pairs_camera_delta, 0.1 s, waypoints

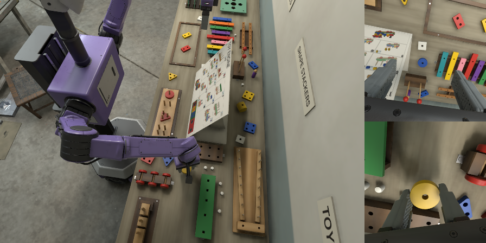R 16 195 931, -1 49 87, -97 22 -13, 46. L 108 -475 1018, -1 50 87, 14 -86 49, 94. Base. Camera 950, 1 -50 -87

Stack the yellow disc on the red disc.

R: position x=-17 y=-93 z=+12 rotation rx=-0.5 ry=-0.6 rz=-0.7 grip=-9 | L: position x=-1 y=-1 z=+1 rotation rx=-0.1 ry=+0.0 rz=+0.0
